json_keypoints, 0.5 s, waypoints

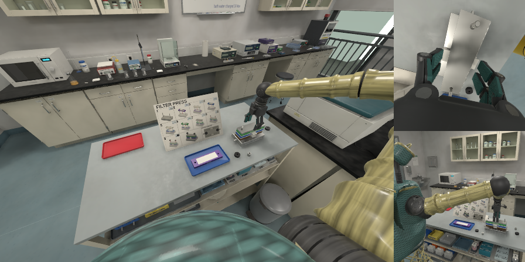R 671 -525 128, 0 0 -100, -98 -19 0, 76. Base. Head -14 44. Camera 130 -21 687, 70 -17 -70, -24 -97 0
{"arm": {"points": [671.8, -524.4, 248.2, 718.6, -515.6, 128.0, 624.3, -533.9, 128.3]}, "base": [0.0, 0.0, 0.000], "head": [-0.241, 0.768]}

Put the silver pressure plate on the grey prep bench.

{"arm": {"points": [670.8, -524.1, 233.1, 718.0, -515.1, 113.2, 623.7, -533.4, 113.1]}}
